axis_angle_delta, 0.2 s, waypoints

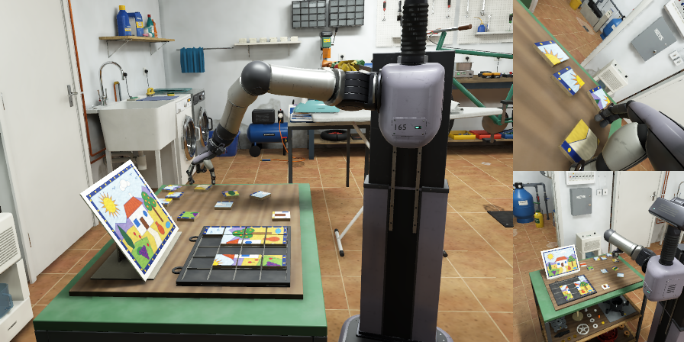R 78 -652 843, 0 0 -100, 10 -99 0, 63, tips 13 1 105, 20 77 105, 5 77 105, -8 34 55. Base. Camera 1337 -6 1266, -91 -32 -27, -33 94 -4

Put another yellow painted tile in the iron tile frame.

position: -0.1 -0.1 -1.2; rotation: -0.90 -0.43 0.00 0.7; gripper: 6.4; index: 0.0 0.0 0.0; middle: 0.0 0.0 0.0; ring: 0.0 0.0 0.0
base: 0.0 0.0 0.0
